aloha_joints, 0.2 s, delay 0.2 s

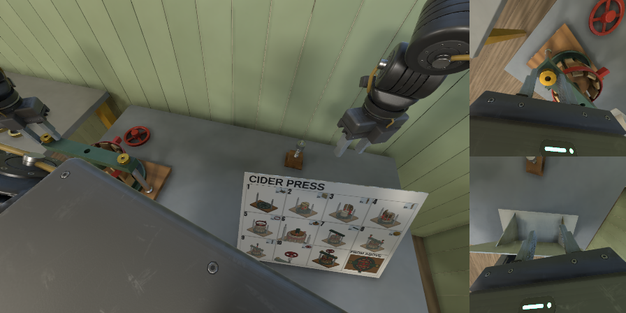R joints 116 9 -111 100 -69 22 141, 504 -77 292, 0 0 -100, 62 -78 0, 46. L joints 39 117 -64 104 -64 15 130, 187 704 233, -1 0 -100, 70 -71 0, 39. Torso joints 737. Base. Camera 113 34 682, 50 27 -82, 47 -88 0
[0.682, 2.045, -1.120, 1.808, -1.126, 0.264, 2.262, 0.36, 2.019, 0.163, -1.939, 1.745, -1.212, 0.387, 2.466, 0.42, 0.737, 0.000, 0.000, 0.000]

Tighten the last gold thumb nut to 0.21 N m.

[0.682, 2.043, -1.121, 1.807, -1.122, 0.263, 2.259, 0.00, 2.019, 0.162, -1.940, 1.744, -1.212, 0.388, 2.465, 0.42, 0.737, 0.000, 0.000, 0.000]
